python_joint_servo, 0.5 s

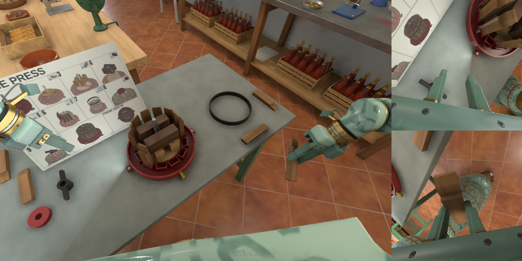R joints 47 84 -73 109 -88 66 -2, 324 -350 94, -5 52 -86, -13 -85 -51, 29. L joints 24 42 -4 112 121 -141 -136, 419 314 172, 9 -31 -95, -62 -76 19, 35. Torso joints 386. Base. Camera 122 -10 592, 57 -8 -82, -13 -99 0
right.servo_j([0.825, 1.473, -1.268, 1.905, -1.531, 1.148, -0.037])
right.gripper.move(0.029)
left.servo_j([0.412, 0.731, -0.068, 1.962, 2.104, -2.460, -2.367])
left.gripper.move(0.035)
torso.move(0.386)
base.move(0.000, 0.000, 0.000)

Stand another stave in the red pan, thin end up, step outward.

right.servo_j([0.817, 1.432, -1.249, 2.041, -1.604, 0.976, -0.013])
right.gripper.move(0.000)
left.servo_j([0.334, 0.722, 0.041, 1.986, 1.921, -2.425, -2.325])
left.gripper.move(0.057)
